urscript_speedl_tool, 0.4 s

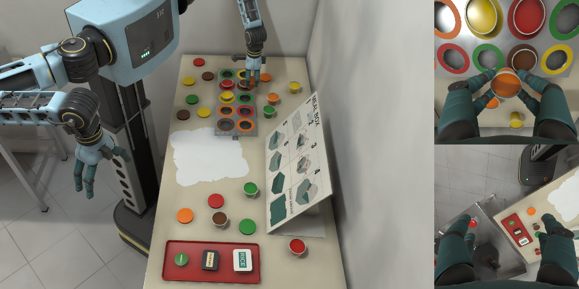R -282 761 550, 0 100 0, 56 0 83, 112, tips 19 -66 131, 19 66 131, -19 66 131, -19 -66 131. L 151 1046 1244, 0 100 0, 4 0 100, 33, tips 19 24 130, 19 -25 131, -19 -26 131, -19 25 131. Base. Camera 1134, 0 76 64, 100 0 0

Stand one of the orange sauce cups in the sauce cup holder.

speedl(in_tool([0.000, 0.000, 0.000, 0.00, 0.00, 0.00]), a=5) # right
rq_move(0) # right
set_thumb([0.000, 0.000, 0.000]) # right
set_index([0.000, 0.000, 0.000]) # right
set_middle([0.000, 0.000, 0.000]) # right
set_ring([0.000, 0.000, 0.000]) # right
speedl(in_tool([0.141, -0.167, -0.001, 0.00, 0.00, 0.00]), a=5) # left
rq_move(215) # left
set_thumb([0.000, 0.000, 0.000]) # left
set_index([0.000, 0.000, 0.000]) # left
set_middle([0.000, 0.000, 0.000]) # left
set_ring([0.000, 0.000, 0.000]) # left
set_base([0.000, 0.000, 0.000])
